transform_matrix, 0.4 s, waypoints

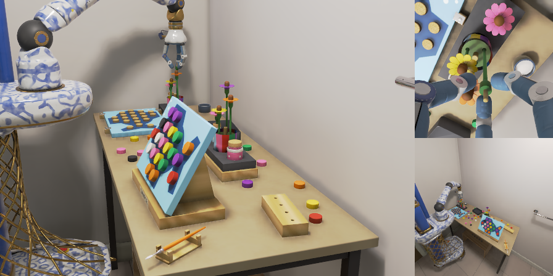R 594 266 210, -1 -1 -100, 100 1 -1, 19, tips 0 -18 146, 15 9 147, -15 9 146. Base. Camera 141 -1730 535, 27 91 -30, 96 -28 -1
matrix: -0.012 1.000 -0.012 0.594 1.000 0.012 -0.005 0.266 -0.005 -0.012 -1.000 0.210; gripper: 0.019; thumb: 0.000 -0.018 0.146; index: 0.015 0.009 0.147; middle: -0.015 0.009 0.146
base: 0.000 0.000 0.000

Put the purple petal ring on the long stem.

matrix: -0.135 0.991 -0.009 0.587 0.991 0.135 -0.006 0.223 -0.005 -0.010 -1.000 0.242; gripper: 0.050; thumb: 0.000 -0.034 0.146; index: 0.029 0.017 0.147; middle: -0.030 0.017 0.146
